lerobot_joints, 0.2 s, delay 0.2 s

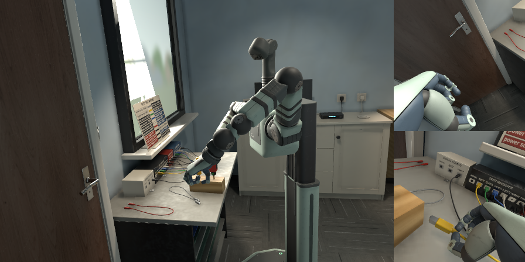R joints 89 95 45 124 -1 22 -58, 385 -325 53, 18 47 -87, 93 -36 -1, 0, tips 14 30 91, 16 44 92, 6 37 55, -8 36 48. L joints 169 34 -23 107 -7 -26 -39, 477 381 306, -3 -17 -99, -99 16 0, 13, tips 14 -21 91, 14 -58 92, 6 -37 62, -8 -34 56. Torso joints 734. Base. Camera 590 1300 739, -13 -96 -25, -98 16 -8
{"right_j1.pos": 88.8, "right_j2.pos": 94.6, "right_j3.pos": 45.3, "right_j4.pos": 124.2, "right_j5.pos": -0.7, "right_j6.pos": 21.8, "right_j7.pos": -58.4, "right_grip.pos": 0, "right_thumb_x.pos": 13.9, "right_thumb_y.pos": 30.2, "right_thumb_z.pos": 90.8, "right_index_x.pos": 15.7, "right_index_y.pos": 44.2, "right_index_z.pos": 92.2, "right_middle_x.pos": 5.7, "right_middle_y.pos": 37.3, "right_middle_z.pos": 54.5, "right_ring_x.pos": -8.3, "right_ring_y.pos": 35.6, "right_ring_z.pos": 47.9, "left_j1.pos": 168.8, "left_j2.pos": 34.0, "left_j3.pos": -22.6, "left_j4.pos": 107.3, "left_j5.pos": -7.0, "left_j6.pos": -25.5, "left_j7.pos": -38.8, "left_grip.pos": 17, "left_thumb_x.pos": 14.2, "left_thumb_y.pos": -21.3, "left_thumb_z.pos": 90.6, "left_index_x.pos": 14.1, "left_index_y.pos": -57.6, "left_index_z.pos": 91.6, "left_middle_x.pos": 5.5, "left_middle_y.pos": -37.0, "left_middle_z.pos": 62.4, "left_ring_x.pos": -8.1, "left_ring_y.pos": -33.9, "left_ring_z.pos": 55.8, "t1.pos": 734.5, "forward.pos": 0.0, "left.pos": 0.0, "turn_left.pos": 0.0}

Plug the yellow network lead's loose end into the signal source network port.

{"right_j1.pos": 90.5, "right_j2.pos": 93.1, "right_j3.pos": 47.3, "right_j4.pos": 123.2, "right_j5.pos": 5.8, "right_j6.pos": 21.5, "right_j7.pos": -50.6, "right_grip.pos": 0, "right_thumb_x.pos": 14.9, "right_thumb_y.pos": 35.2, "right_thumb_z.pos": 88.8, "right_index_x.pos": 16.3, "right_index_y.pos": 40.7, "right_index_z.pos": 90.5, "right_middle_x.pos": 5.7, "right_middle_y.pos": 37.3, "right_middle_z.pos": 55.0, "right_ring_x.pos": -8.3, "right_ring_y.pos": 34.8, "right_ring_z.pos": 49.1, "left_j1.pos": 168.7, "left_j2.pos": 34.0, "left_j3.pos": -22.5, "left_j4.pos": 107.2, "left_j5.pos": -7.0, "left_j6.pos": -25.5, "left_j7.pos": -38.8, "left_grip.pos": 17, "left_thumb_x.pos": 14.2, "left_thumb_y.pos": -21.2, "left_thumb_z.pos": 90.6, "left_index_x.pos": 14.0, "left_index_y.pos": -57.5, "left_index_z.pos": 91.6, "left_middle_x.pos": 5.5, "left_middle_y.pos": -36.4, "left_middle_z.pos": 61.7, "left_ring_x.pos": -8.9, "left_ring_y.pos": -33.9, "left_ring_z.pos": 56.3, "t1.pos": 734.5, "forward.pos": 0.1, "left.pos": 0.0, "turn_left.pos": 0.0}
